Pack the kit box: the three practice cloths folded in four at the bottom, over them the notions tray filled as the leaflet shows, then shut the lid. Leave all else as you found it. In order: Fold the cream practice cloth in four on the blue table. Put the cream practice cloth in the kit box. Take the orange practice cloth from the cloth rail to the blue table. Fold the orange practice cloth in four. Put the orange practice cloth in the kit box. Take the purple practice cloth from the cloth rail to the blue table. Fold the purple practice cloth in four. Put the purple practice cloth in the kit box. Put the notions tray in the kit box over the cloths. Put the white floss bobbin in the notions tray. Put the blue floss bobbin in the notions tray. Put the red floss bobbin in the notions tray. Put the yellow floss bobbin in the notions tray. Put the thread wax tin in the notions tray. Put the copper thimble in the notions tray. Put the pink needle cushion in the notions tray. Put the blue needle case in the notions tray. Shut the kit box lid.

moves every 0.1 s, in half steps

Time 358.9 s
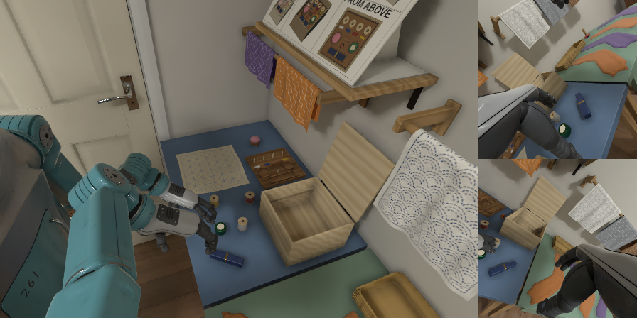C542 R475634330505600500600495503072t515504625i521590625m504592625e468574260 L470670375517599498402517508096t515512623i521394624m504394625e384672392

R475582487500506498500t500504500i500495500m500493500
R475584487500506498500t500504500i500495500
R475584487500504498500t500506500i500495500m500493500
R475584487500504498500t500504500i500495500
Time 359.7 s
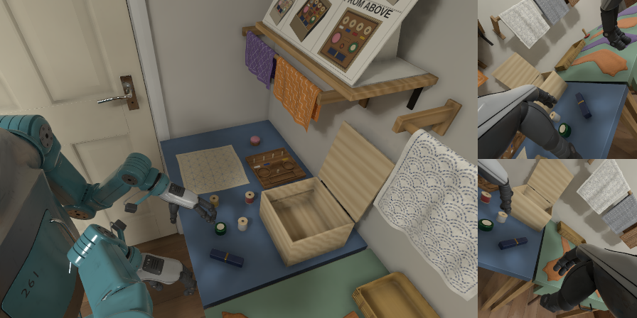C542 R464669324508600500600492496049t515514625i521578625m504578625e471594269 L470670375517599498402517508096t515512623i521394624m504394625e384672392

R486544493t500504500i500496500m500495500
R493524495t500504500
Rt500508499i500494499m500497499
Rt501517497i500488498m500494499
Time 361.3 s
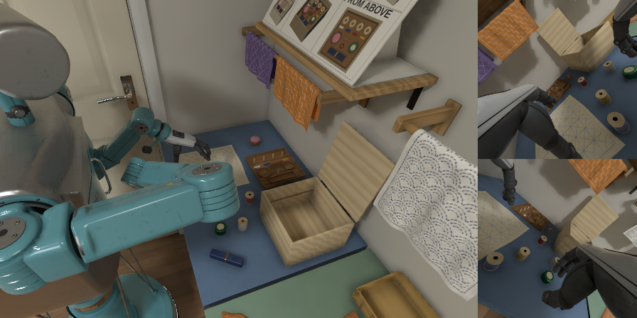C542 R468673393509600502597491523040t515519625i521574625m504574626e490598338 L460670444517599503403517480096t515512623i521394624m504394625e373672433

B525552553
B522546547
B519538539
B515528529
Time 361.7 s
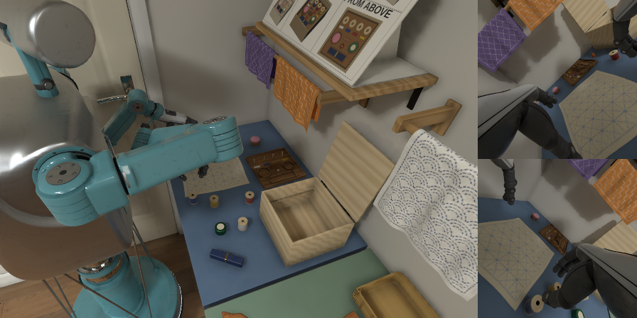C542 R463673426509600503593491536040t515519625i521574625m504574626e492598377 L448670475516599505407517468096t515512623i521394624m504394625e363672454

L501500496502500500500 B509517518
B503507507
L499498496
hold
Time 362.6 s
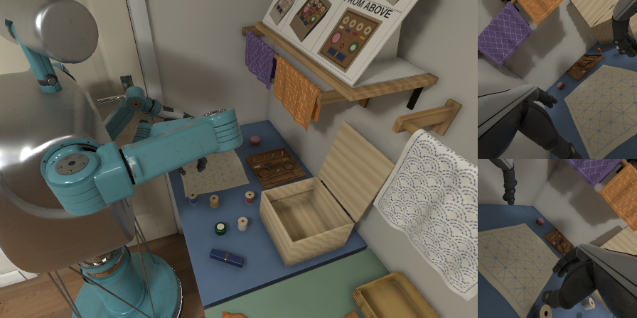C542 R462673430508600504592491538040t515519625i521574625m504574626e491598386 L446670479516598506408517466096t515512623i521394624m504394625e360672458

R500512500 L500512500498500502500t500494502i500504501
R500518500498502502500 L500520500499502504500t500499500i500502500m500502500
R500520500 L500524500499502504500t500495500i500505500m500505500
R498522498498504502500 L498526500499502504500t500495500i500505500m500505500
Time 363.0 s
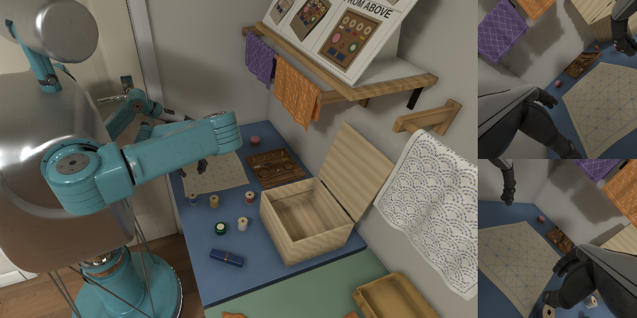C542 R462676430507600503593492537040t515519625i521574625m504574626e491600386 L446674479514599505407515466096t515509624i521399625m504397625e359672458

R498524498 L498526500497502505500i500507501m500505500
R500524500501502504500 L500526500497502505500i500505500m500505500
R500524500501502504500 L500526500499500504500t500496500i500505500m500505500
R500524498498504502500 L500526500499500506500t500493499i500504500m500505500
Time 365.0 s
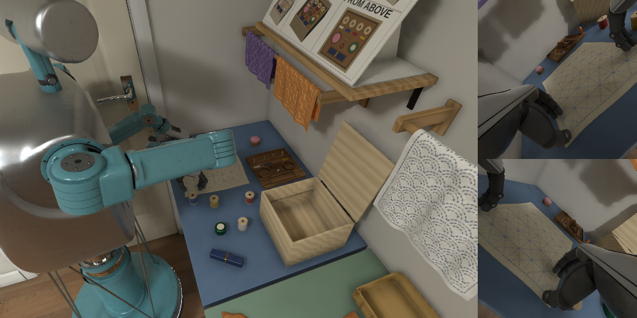C542 R460695430500600500595500530038t515520625i521573625m504573625e489613386 L445695479500600500405500470032t515476624i521430625m504428625e356671457

R500502500 L500502500i500497500m500499500
R500504500 L500504500
R500506500 L500506500
R500506500 L500506500
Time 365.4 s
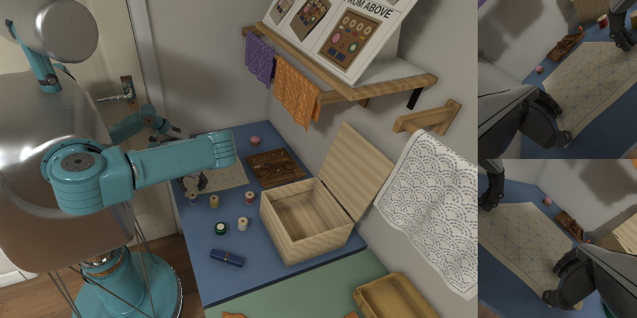C542 R460696430500600500595500530038t515520625i521573625m504573625e489613386 L445696479500600500405500470037t515479625i521427625m504427625e355671457

R500506500 L500506500
R500504500 L500506500
R500504500 L500506500
R500504500 L500506500
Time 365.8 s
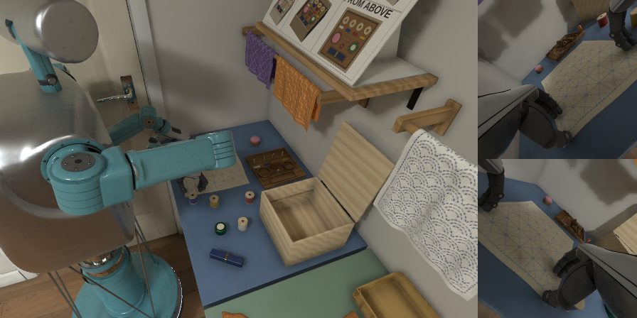C542 R460697430500600500595500530038t515520625i521573625m504573625e489614386 L445697479500600500405500470037t515479625i521427625m504427625e355671457

R500504500 L500508500
R500504500
R500506500
L500506500t500500499
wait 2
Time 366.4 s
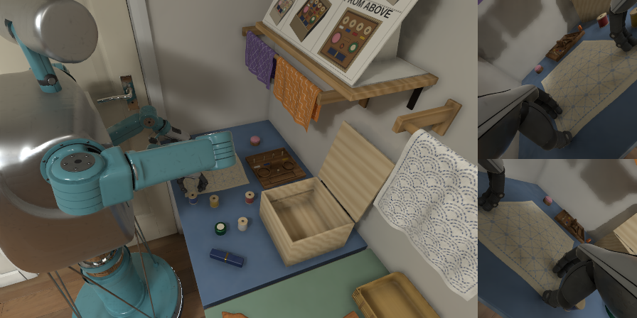C542 R460697430500600500595500530038t515520624i521573625m504573625e489614386 L445697479500600500405500470037t515479624i521427625m504427625e355671457

hold
Lt500497500i500501500
Lt500492500i500505500m500502500
Lt501488498i500508499m500504499
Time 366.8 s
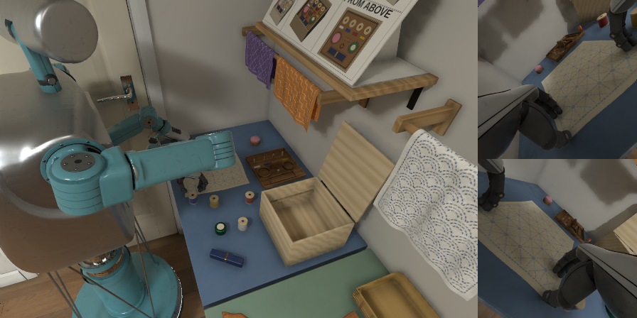C542 R460697430500600500595500530038t515520624i521573625m504573625e489614386 L445697479501600500405501470033t515476624i521428625m504428625e355671457

R500504500498500502500
R502504500497500505500 L498506500t500496499m500503500
Rm499500500 L498506500t499501501i500501500
Lt499504502i500499501
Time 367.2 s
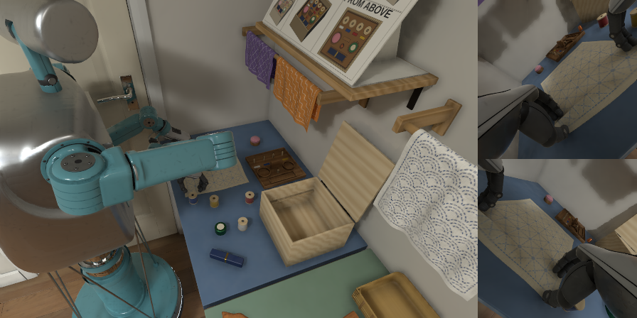C542 R461697430498600499595502530037t515520624i521573625m504573625e489614386 L445698479501600500405501470020t516469623i521435624m504432624e355671456

hold
Rt500502500i500498501m500498501 L498508500
R500506498t500510498i500495499m500498499 Lt500504501i500498501m500499501
Rt501520495i500488497m501494498 L498508500t500506501i500496501m500498501
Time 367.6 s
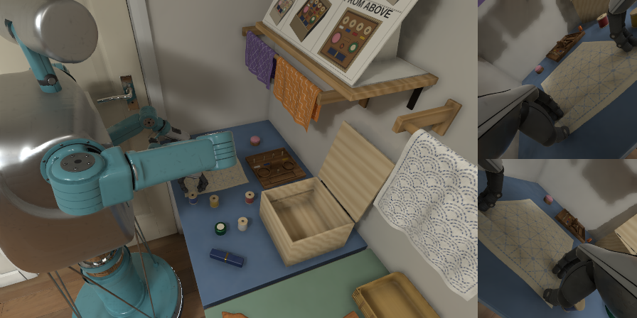C542 R461697430499600500595502530029t515526624i521570625m504571624e489614386 L445697479501600500405501470022t515470624i521435625m504432625e355671457

Rt500499500i501500500m500500501 Lt500507501i500495501m500497501
R500500500500500500500 L500500500500500500500t500507501i500494501
Ri500507502 Lt500507500i501494500m500496500
Ri500505501m500503501 Lt500505500i501496500
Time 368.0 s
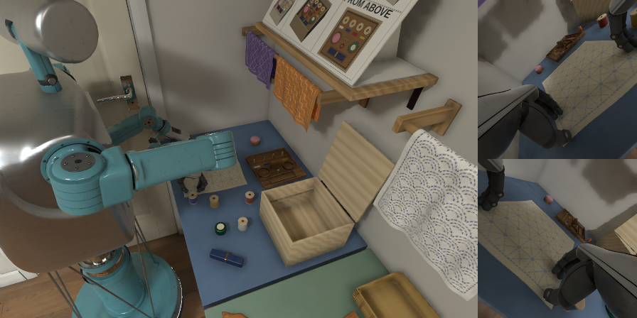C542 R460697430499600500595501530032t515523624i521570625m504570625e489614386 L445697479501600500405501470033t515477624i521429625m504429625e355671457

Rm500503501 Li500499500m500499500
Rm500503501
Rm500503501
Lt500495500i500503500m500501500
R502504500 L500504502t501490498i500506498m500503499
R502506500500500500500i500501500 L500506502t501487498i500508498m500504499
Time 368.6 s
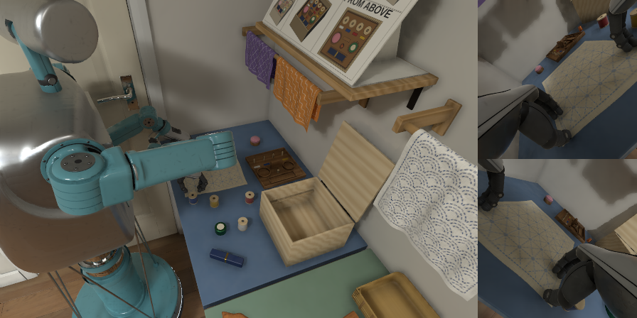C542 R460697430499600500595501530034t515523624i521572626m504571625e489614386 L445697479501600500405501470029t515475624i521431625m504429625e355671457

L500506500t500493499i500505499
Ri500500501 L500506500t500499500i500501500m500501500
R500506500 L500506500t500502501i500499501
L500508500t500503501i500498501m500500501
R500508500i501500500 Lt500504501
hold
R500506500
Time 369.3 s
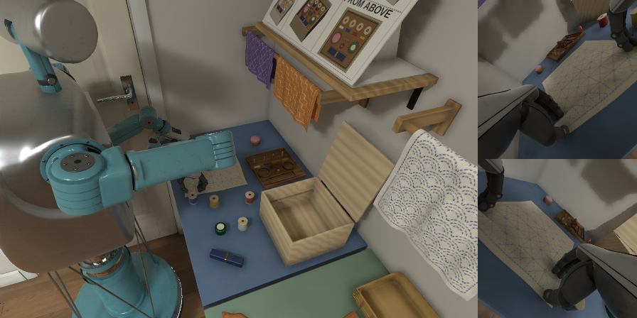C542 R461697430500600500595500530034t515523624i521571626m504572625e489614386 L445698480502600500405502470019t516469623i521436624m504433624e355671456

R500506500i500499499m500501500
Rt500503500i500496499m500499500 Lt499504501
Rt501512498i499491498m500496499 Lt499505501i500497501m500499501
Rt502520495i499486497m500493499 Lt499506502i500496501m500498501
R500506500t502522493i499486496m500492498 Lt499505502i500497501m500499501
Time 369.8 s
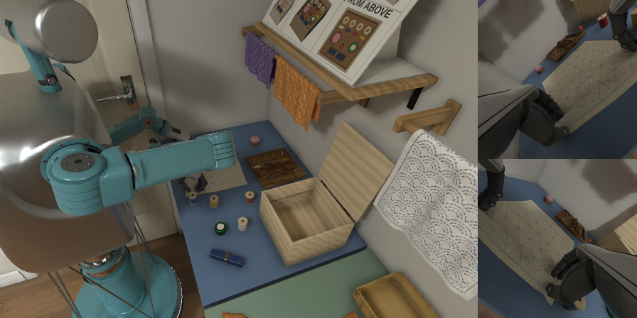C542 R461698430499600500595501530010t517537621i520559623m504566624e489614386 L445697480502600500405502470021t515470623i521434625m504433625e355671456

Rt501517494i500488496m500492498
R500504500t498487504i501509503m500503502 L498508500t500504501
R500504500500500500500i501510504m500504503 Lt500499500i500501500m500501500
R500504500i500509503 Lt501492498i500506499m500503499
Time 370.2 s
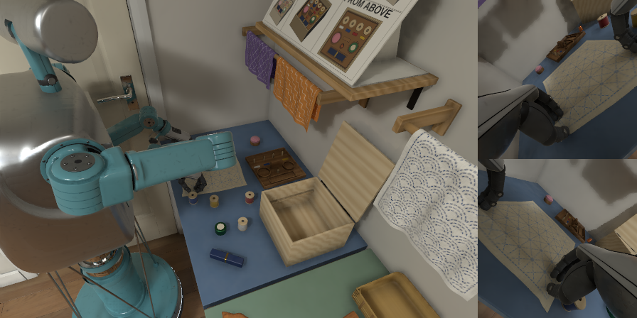C542 R460698430499600500595501530013t515533623i521560624m504563624e489614386 L445697479501600500405501470021t515469624i521434625m504433625e355671457

Rt500493502i500508502m499505503 Lt501486496i500510497m500505498
Rt500496502i500507502 Li500508498
Rt500500501i500503501m500502501 Lt501485495i500510497m500506499
Rt501505499i500498500m500500501 L500506500t501490496
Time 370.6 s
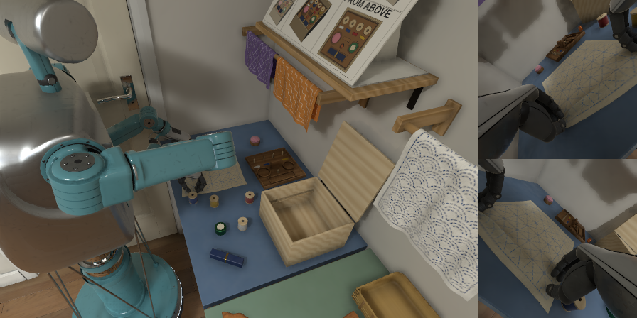C542 R460698430499600500595501530015t515533624i521562625m504563624e489614386 L445698480501600500405501470001t517457620i521442623m505439623e355671456

R502506500t501510497i500493498m500498499 L500508500t500493498i499506499
Rt501508498i500495499 Lt500497499i499504499m500501500
Rt500503499 Lt499500501i500502500m500500501
Rt500498501i500502501m500501501 L498508500t499502501i500500501m500499501
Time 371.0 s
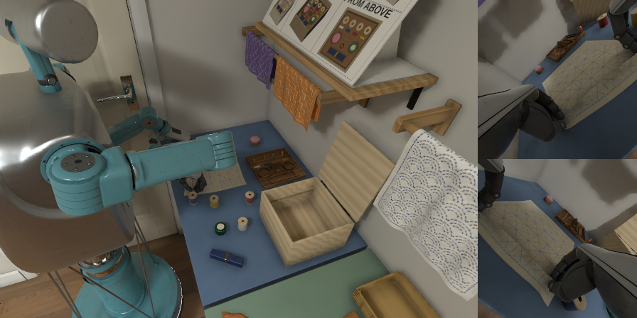C542 R461698430499600500595501530004t516540622i521557623m504561623e489614386 L445698479502600500405502470001t516458622i521443623m505441624e355671456

R500506500t500496501 Lt499503501i500499501
Rt500496501i500503501 Lt500503501
Rt499496501 Lt500503501i500498501m500499501
Rt499496502m500502502 Lt500503501i500497501m500498501
Rt500500501i500501501m500500501 Lt500504501
Rt500505498i500498499m500499500 Lt500505501i500496501
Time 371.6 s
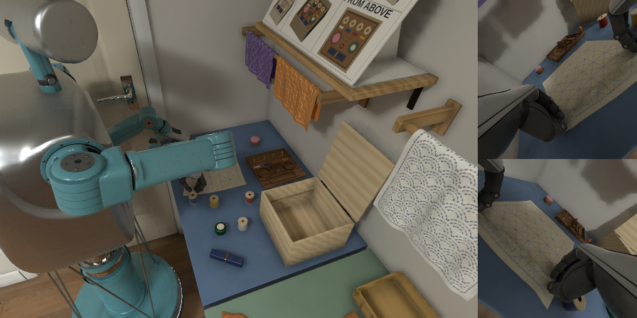C542 R461698430499600500595501530007t516537623i521558624m504561624e489614386 L445698479502600500405502470004t516461623i521443624m505440624e355671456

R500506498t501507498i500496499m500498500 Lt500507502
Rt500503499i500498500m500499500 Lt500505502
Rt501508498i500495499m500497500 L498508500t500501501i500498501
Rt501516493i500490496m500495498 Lt500494498i500503499m500501499
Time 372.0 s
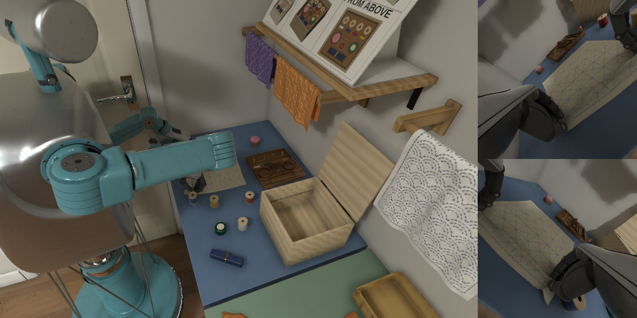C542 R461698430499600500595501530002t516541622i521556624m504560624e489614386 L445698479502600500405502470006t516462623i521441624m505440624e355671456

R500506500t501514494 Lt501488496i500508498m500504499
Rt501511496i499492498m500498500
R498506500t501518492i499487495m500497499 Lt502482492i499512495m500506498
Rt502520491i499486494m500496499 Lt503478489i499516493m500507497
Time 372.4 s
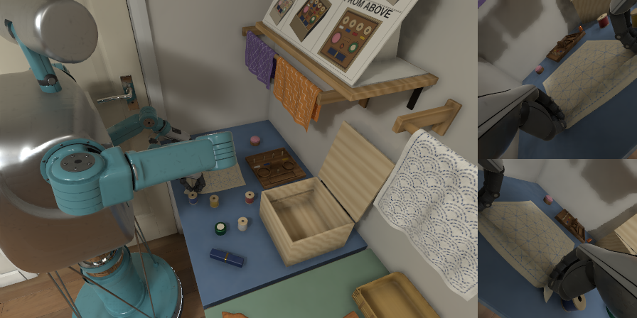C542 R461698430499600500595501530000t516542622i521556624m504555622e489614386 L445698479502600500405502470000t516457622i521443624m504443623e355671456

Rt503526487i499481492m501494498 Lt503473485i499519491m500509496
R500506500t503526486 Lt504472485i500520491
Rt504528485i499479491m500496499 Lm500508497
Rt505530484i500478490m500496499 Lt504472485i499521490
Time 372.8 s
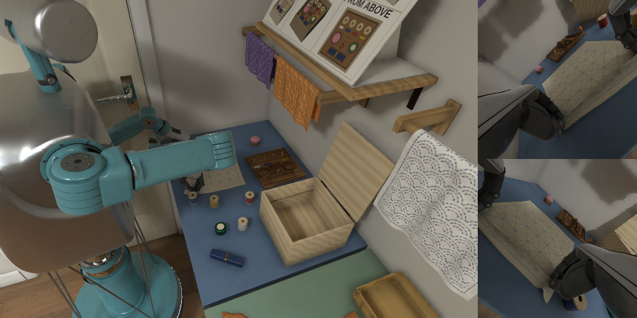C542 R461698430499600500595501530000t516543622i520556624m505550621e489614386 L445698479502600500405502470000t514456621i517443624m504447622e355671456

Ri500477489 Li502522490
Rt504529484m500496499 L498510502m501506497
Rm500494497 Lt505471484i500523490m501506497
Lm501506498
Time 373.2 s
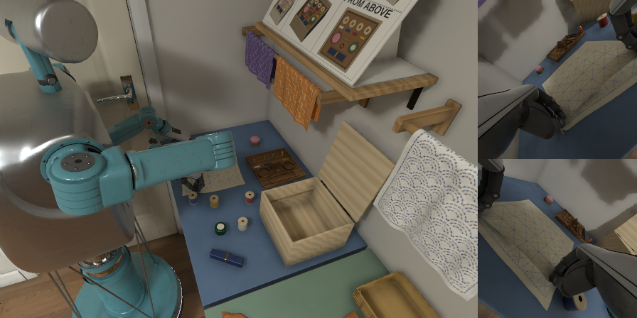C542 R461698430499600500595501530000t513551619i521551623m504551622e489614386 L445698479502600500405502470000t516455621i522445624m504449622e355671456

L500508500
Lt505471484i498523489
R500506498 Lm501506497
hold
Lt505470483m501507497
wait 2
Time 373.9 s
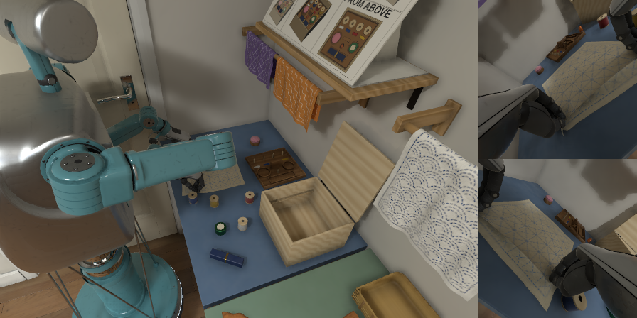C542 R461698430499600500595501530000t513551619i521551623m503551622e489614386 L445697479502600500405502470000t515454622i522445625m505449623e355671456

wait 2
R500502498 L498506500
R500498500 L498502500
R502492500i498481490 L500496500
R502486502 L500492502
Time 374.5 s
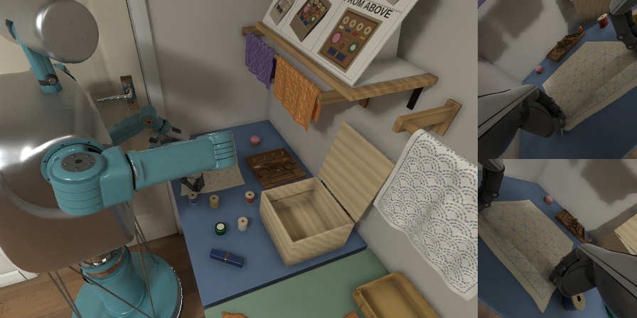C542 R461697430499600500595501530000t513551619i522550623m503551622e489614386 L445697479501600500405501470000t515454622i522445625m505449623e355671457

R502486502t502493505i500502502m501500503 L502490502i498524488
Ri499502502
Ri499499501m500499502
R500500500t502500500i499495498m500499500 L500500500
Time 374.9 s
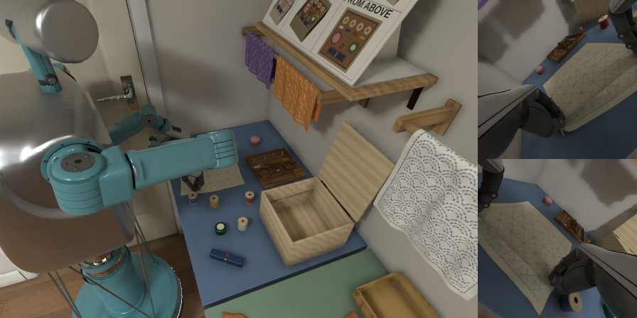C542 R461696430499600500595501530000t514548623i522554626m504550625e489613386 L445696480501600500405501470000t515454622i521445625m505449623e356671457

Rt502499500i499496498m500501500
R498500500t501496500i499498499m500502500
R496500501t501487502i500505501m500508501
R496500501t500489502i500503501m500504501
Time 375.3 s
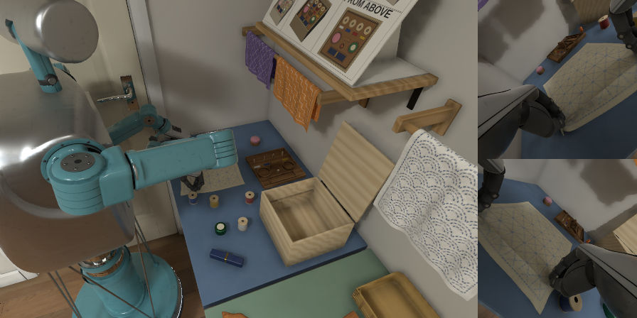C542 R460695430499600500595501530000t514542623i522556626m504555625e489613386 L445696480501600500405501470000t515454622i521445625m505449623e356671457

R496498501500502498500t500487502i500506500m500508501
R496498501t500495501i500503500m500503501
R494500501t501494500i500506499m500506500
R494500501502500500500i500504500m500503500
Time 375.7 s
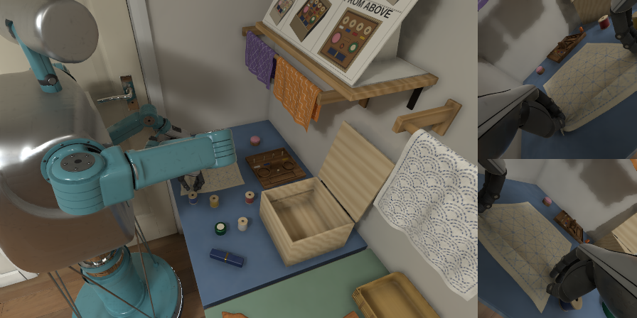C542 R460695430500600500596500529013t515533624i522561625m504561626e488613387 L445696480501600500405501470000t515454622i521445625m505449623e356671457

R494500501t500494500i500505500m500506500
R496500501500502498500t500491501i500508500m500509500
R496502501t500491501i500509500m500510500
hold
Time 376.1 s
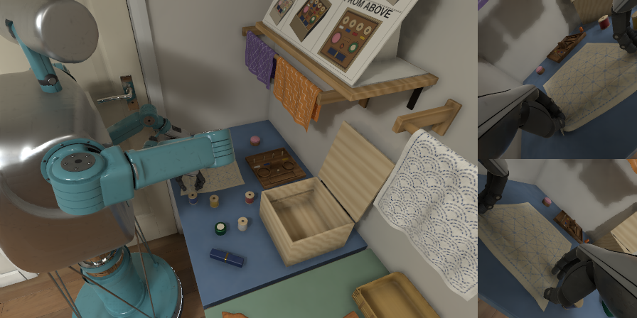C542 R459695430501600500596499528032t515524625i522570626m504571626e487614388 L445696480501600500405501470000t515454622i521445625m505449623e356671457

R498504500
R498504500
R498506500
Re503514493
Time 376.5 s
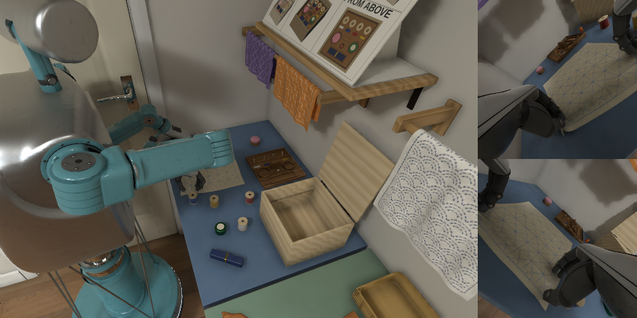C542 R458696430501600500596499528035t515522625i522572626m504572626e487614388 L445696480501600500405501470000t515454622i521445625m505449623e356671457

R500504500
R500504500e503520487
hold
hold
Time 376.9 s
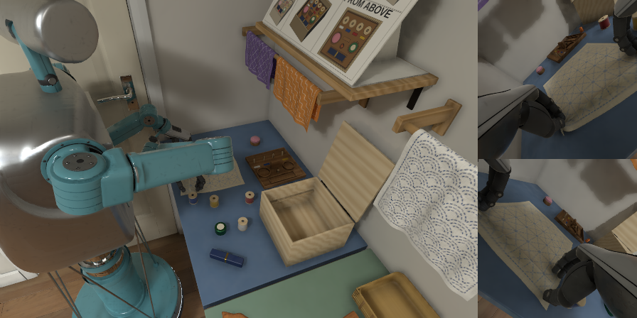C542 R458697430501600500596499528035t515522625i522572626m504572626e488618386 L445696480501600500405501470000t515454622i521445625m505449623e356671457

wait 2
R500502500
R500506500
R498508500
R498506500
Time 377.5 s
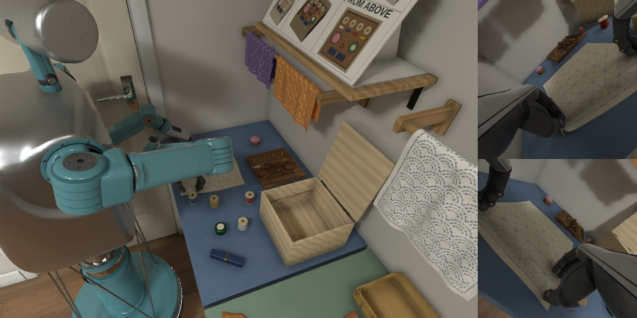C542 R458697431501600500596499528035t514522625i522572626m504572626e487618386 L445696480501600500405501470000t515454622i521445625m505449623e356671457

R500506500
Rt502498499
Rm501500499
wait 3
Rt501499501i499501500
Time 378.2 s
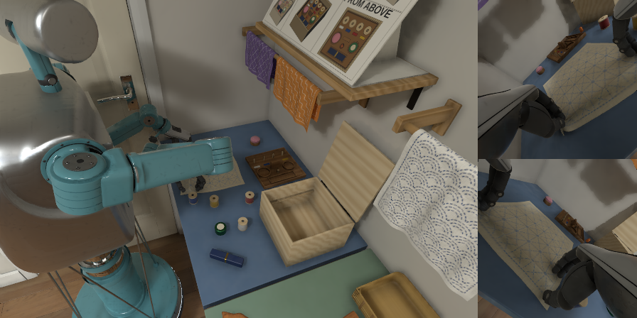C542 R458697431501600500596499528036t515521624i521572626m505572625e487618386 L445696480501600500405501470000t515454622i521445625m505449623e356671457

hold
hold
Rt501499501
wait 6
Rt501501500i501498500
Rt500503499
Rt500501500i500499500
Rt500502500i500498500
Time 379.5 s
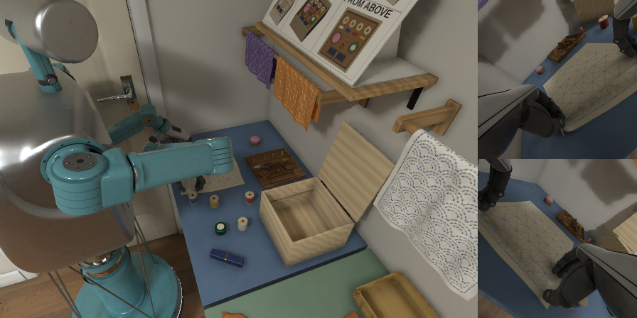C542 R458697431500600500596500528034t515523624i521571626m505572625e487618386 L445696480501600500405501470000t515454622i521445625m505449623e356671457

Rt501516496i499489497m500496499
Rt503529491i499481495m500491498
R502506500t504534487i499479493m500488497
R500504500t503522491i500485495m500490498
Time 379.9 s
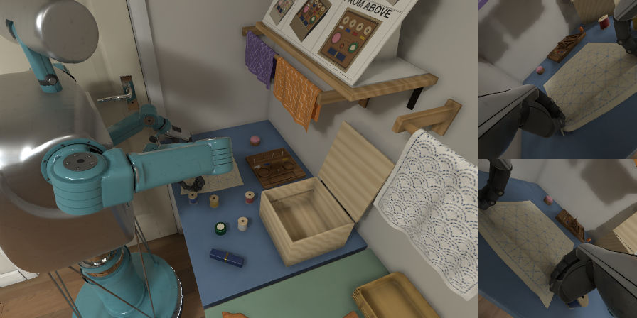C542 R458698431501600500596499528000t517547617i520555622m505564623e487618386 L445696480501600500405501470000t515454622i521445625m505449623e356671457

Rt501508497i500492497
R500504498t500501501i500494499m500498501
Rt500496503i500497500m500500501
R500506498t500494504i500499501m500501502
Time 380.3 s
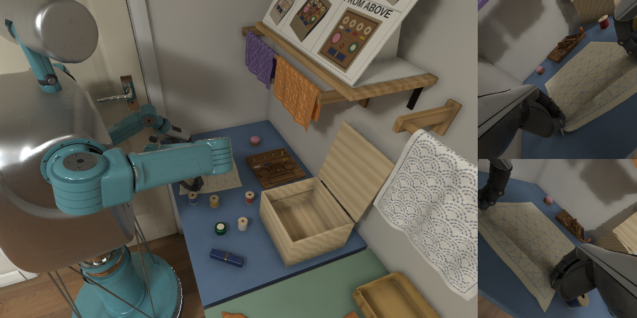C542 R458698431501600500596499528000t516545620i521555623m505559623e487618386 L445696480501600500405501470000t515454622i521445625m505449623e356671457

Rt500495503i500500501
Rt500495502i500501501m500502501
Rt500492502i500506502m499504502
R498506498t499488503i500509502m499506502
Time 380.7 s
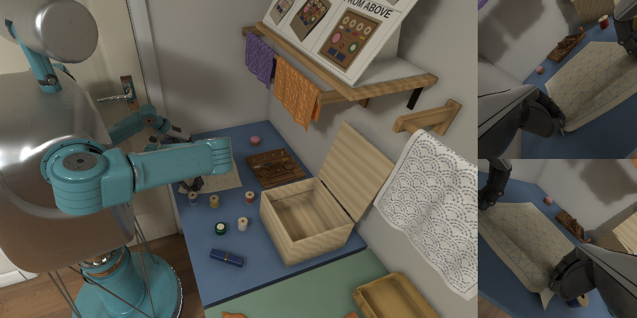C542 R458698431501600500596499528002t516541622i521556624m504560624e487618386 L445696480501600500405501470000t515454622i521445625m505449623e356671457

Rt499487503i500510502
Rt499486503i500510502m500506502
Rt500485503i501510502m500506502
R500506498t500484503i501510502m500506502
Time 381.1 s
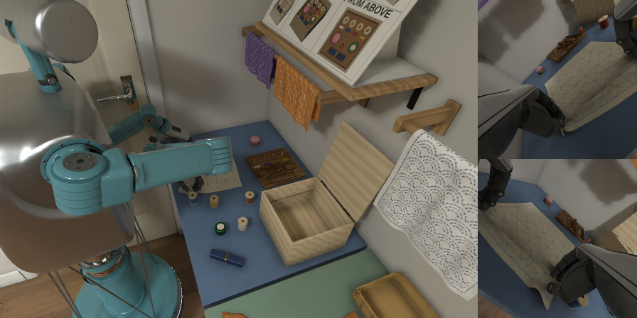C542 R458698431501600500596499528013t515535623i521562625m504564625e487618387 L445696480501600500405501470000t515454622i521445625m505449623e356671457

Ri501507502m500504502
Rt499487502
R500506498t499491502m500502501
Rt500498501i499500500m500501500
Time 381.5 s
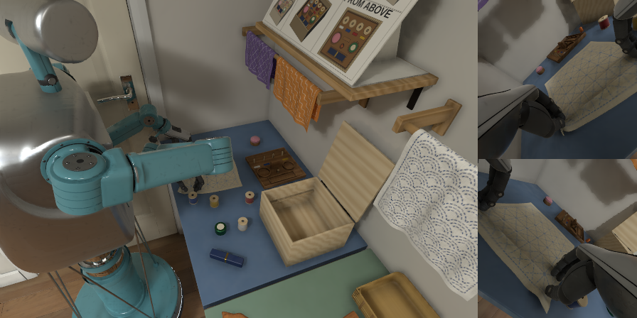C542 R458697431501600500596499528019t515530624i521565626m504565625e487618386 L445696480501600500405501470000t515454622i521445625m505449623e356671457

Rt501514496i499491497m500495498
Rt503526491i499483494m500491497
R502506500500500500500t504530486i499481492m500489496
R500502500t503524488i500484493m500491497
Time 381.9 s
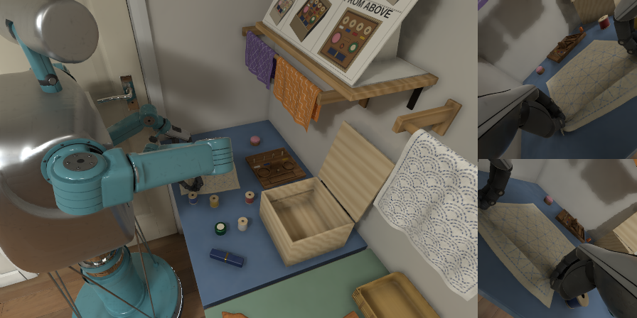C542 R458698431501600500596499528000t516548619i520555622m504557622e487618386 L445696480501600500405501470000t515454622i521445625m505449623e356671457

R500502500t503519490i500485494
R500504500t502515493i499487495
R500506500t502512495i497489496m501495499
Rt501506498i498492498m501497500
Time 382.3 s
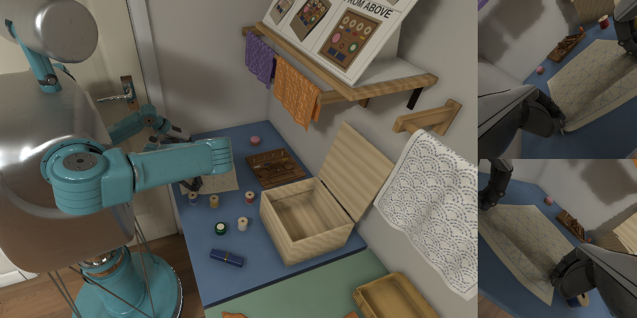C542 R458698431501600501596499528000t516549619i521555623m504556623e487618386 L445696480501600500405501470000t515454622i521445625m505449623e356671457

Rt501502500i499494498m501498500
Rt501502500i500495498m500498500
Rt501501500i500496499
R502506498t502509497i499492497m500496499
Rt503514494i499488495m500495498
Rt504524487i499482491m501491496
Rt505525485i499481490m501490495
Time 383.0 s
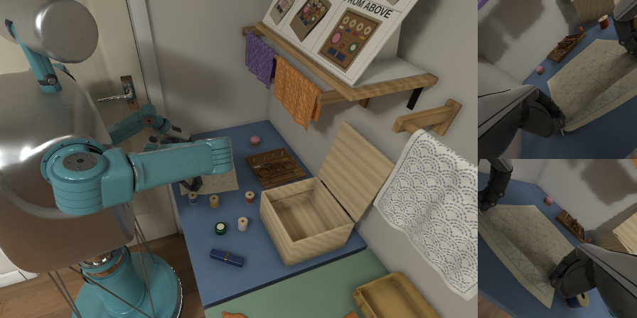C542 R458698431501600500596499528000t514548621i519554624m504556624e487618387 L445696480501600500405501470000t515454622i521445625m505449623e356671457

Ri499480490
hold
hold
Rt506525486
Rm500489495
R500506498
hold
Ri498481490
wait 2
